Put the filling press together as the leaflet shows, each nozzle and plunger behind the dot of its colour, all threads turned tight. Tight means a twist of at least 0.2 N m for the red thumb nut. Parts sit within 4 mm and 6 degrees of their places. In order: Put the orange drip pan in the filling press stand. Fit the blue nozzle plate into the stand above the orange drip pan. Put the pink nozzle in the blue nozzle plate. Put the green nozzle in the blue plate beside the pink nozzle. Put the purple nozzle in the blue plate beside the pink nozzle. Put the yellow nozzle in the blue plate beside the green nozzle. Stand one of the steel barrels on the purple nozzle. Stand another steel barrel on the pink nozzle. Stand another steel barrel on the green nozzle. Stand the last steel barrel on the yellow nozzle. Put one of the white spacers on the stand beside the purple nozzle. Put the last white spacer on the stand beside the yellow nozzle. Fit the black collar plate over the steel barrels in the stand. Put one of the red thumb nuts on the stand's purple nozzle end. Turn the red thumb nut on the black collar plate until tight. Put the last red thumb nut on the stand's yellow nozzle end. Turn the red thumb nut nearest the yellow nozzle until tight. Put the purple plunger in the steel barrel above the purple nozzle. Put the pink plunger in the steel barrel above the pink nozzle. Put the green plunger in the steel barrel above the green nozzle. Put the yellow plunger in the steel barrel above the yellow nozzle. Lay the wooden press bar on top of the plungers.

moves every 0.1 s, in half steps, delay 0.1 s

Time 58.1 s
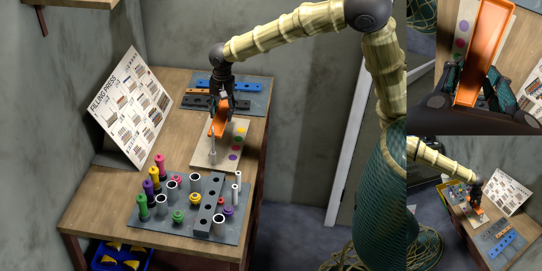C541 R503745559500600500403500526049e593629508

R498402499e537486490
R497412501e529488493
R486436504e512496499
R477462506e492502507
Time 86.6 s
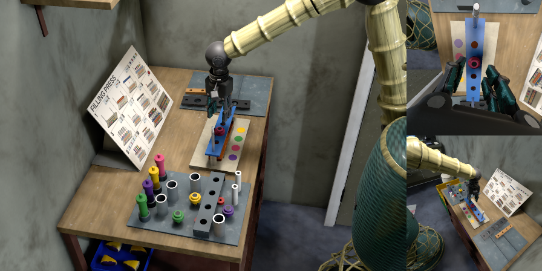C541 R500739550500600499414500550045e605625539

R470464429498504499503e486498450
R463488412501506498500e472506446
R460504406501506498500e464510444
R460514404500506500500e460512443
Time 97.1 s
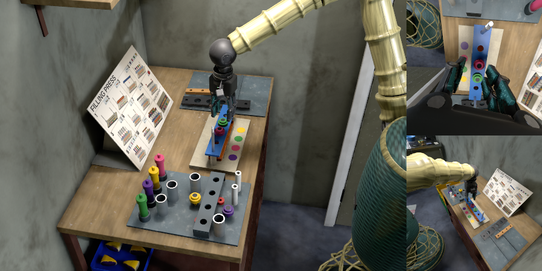C541 R503737546500600499411500546045e611631569

R500464402498492499500
R499474400498492499500e488490462
R499492400500492500500
R499512400500492500500
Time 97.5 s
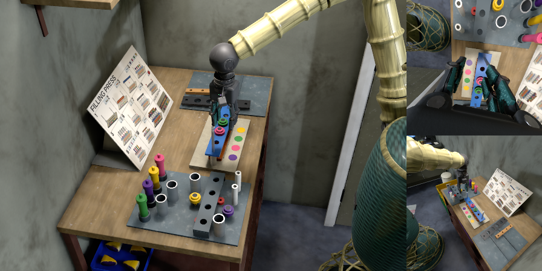C541 R504728522500600499408500540045e610628558

R499532404497492501500
R501548410497492501500
R500556414498492499500
R500558414500492500500
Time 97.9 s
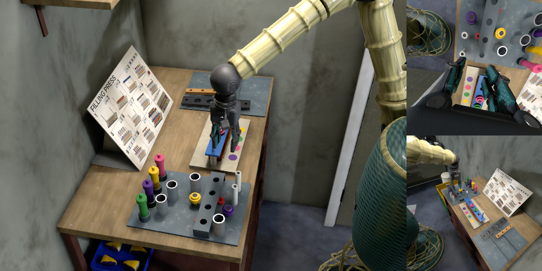C541 R504734501500600499406500534045e603627547

R500560414499494502500
R500560416499494502500
R499560420498494499500
R499560425498494499500
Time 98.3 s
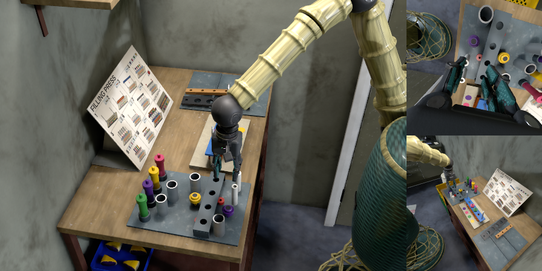C541 R503747482500600500404500529045e593629534

R500554448499496502500
R502546471499498502500
R501534489
R501522498
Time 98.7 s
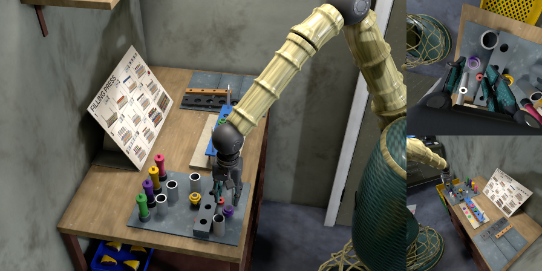C541 R503759470500600500404500526045e585633525

R500510500
hold
hold
hold
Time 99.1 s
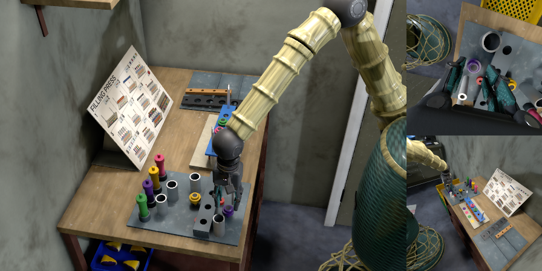C541 R503762469500600499404500526045e583634524

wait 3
R501516498
R503530499
R500534500
R500530500
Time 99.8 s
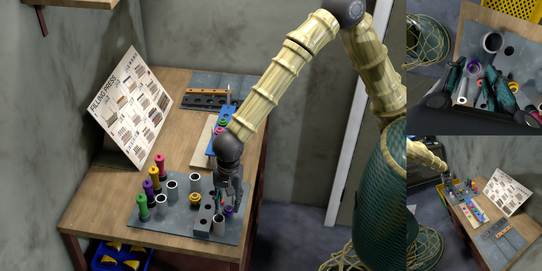C541 R504766469500600499404500526045e582635524

R500524500
R500518500
R502512501
R502508501
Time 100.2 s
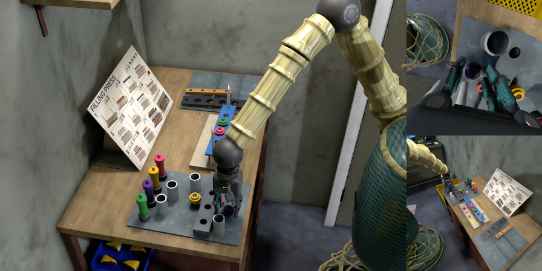C541 R503771469500600499404500526045e579637522

hold
hold
R500500500500498500485
hold
